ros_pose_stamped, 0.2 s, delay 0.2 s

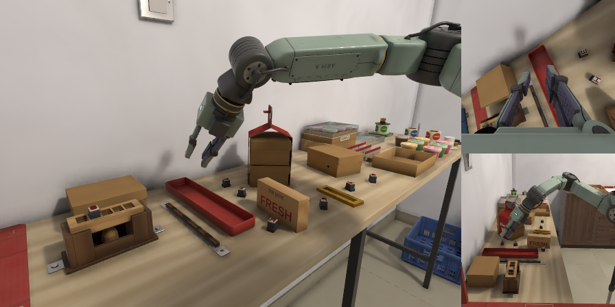R 825 141 125, 59 13 -79, -33 -86 -39, 29. Camera 303 416 291, 79 -55 -27, -58 -82 0
pose: {position: {x: 0.8249, y: 0.1405, z: 0.1246}, orientation: {x: -0.919, y: 0.226, z: -0.288, w: 0.144}}
gripper: {position: 0.0290}

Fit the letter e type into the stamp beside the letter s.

pose: {position: {x: 0.8537, y: 0.0544, z: 0.0947}, orientation: {x: -0.944, y: 0.049, z: -0.326, w: -0.036}}
